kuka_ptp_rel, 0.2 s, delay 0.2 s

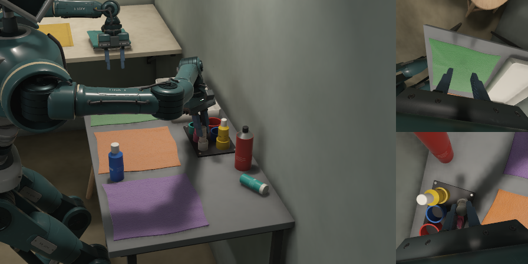R joints 85 18 -94 76 -106 93 -52, 546 -119 72, 10 -26 -96, -94 -34 0, 21. L joints 84 76 -85 100 -77 87 -77, 415 371 121, -5 -25 -97, 98 -17 -1, 42. Torso joints 317. Base. Camera -115 -1473 947, 37 78 -50, 91 -42 2

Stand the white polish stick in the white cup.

R: PTP_REL {A1 -0.03, A2 0.00, A3 -0.02, A4 -0.17, A5 0.00, A6 -0.06, A7 -0.15}
R: GRIP(10.4)
L: PTP_REL {A1 -0.01, A2 -0.08, A3 -0.01, A4 -0.10, A5 0.00, A6 0.02, A7 -0.02}
